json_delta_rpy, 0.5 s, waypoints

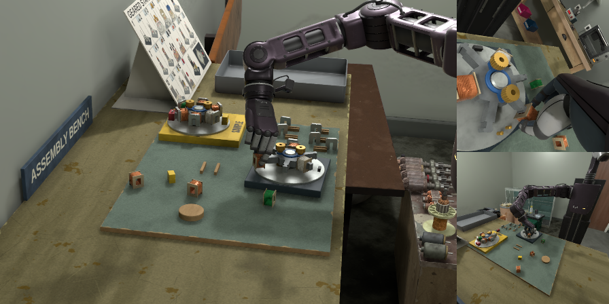R 476 -243 62, 16 8 -98, -48 88 -1, 11, tips 13 23 104, 13 54 105, 5 38 53, -9 34 48, -18 34 43. Base. Camera 245 1136 734, 19 -88 -43, -97 -22 3

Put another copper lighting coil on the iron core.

{"arm": {"position": {"x": -11.0, "y": -5.5, "z": 0.4}, "rotation": {"roll": 0.0, "pitch": 0.0, "yaw": -0.5}, "grip": 0.00, "thumb": {"thumb_x": 1.2, "thumb_y": 13.8, "thumb_z": -3.7}, "index": {"index_x": 2.1, "index_y": -13.4, "index_z": -4.2}, "middle": {"middle_x": 0.0, "middle_y": -0.5, "middle_z": 0.6}, "ring": {"ring_x": -0.2, "ring_y": 0.2, "ring_z": -0.3}, "little": {"little_x": 0.5, "little_y": -0.5, "little_z": 0.4}}, "base": {"forward": 0.0, "left": -0.2, "turn_left": 0.0}}
